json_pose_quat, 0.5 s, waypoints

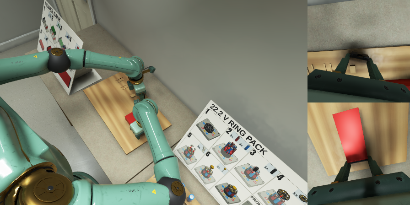R 446 -170 29, 2 7 -100, 97 -23 1, 50. L 596 -14 29, 11 -5 -99, -50 -86 -1, 50. Base. Camera 140 -449 878, 45 34 -83, 64 -76 3
{"right": {"position": [0.446, -0.170, 0.029], "rotation": [0.021, -0.783, -0.620, -0.031], "gripper": 0.050}, "left": {"position": [0.596, -0.014, 0.029], "rotation": [0.011, 0.964, -0.260, 0.062], "gripper": 0.050}, "base": [0.000, 0.000, 0.000]}

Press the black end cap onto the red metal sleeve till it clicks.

{"right": {"rotation": [0.022, -0.781, -0.624, -0.032], "gripper": 0.035}, "left": {"position": [0.596, -0.014, 0.045], "rotation": [0.011, 0.963, -0.261, 0.062], "gripper": 0.035}}
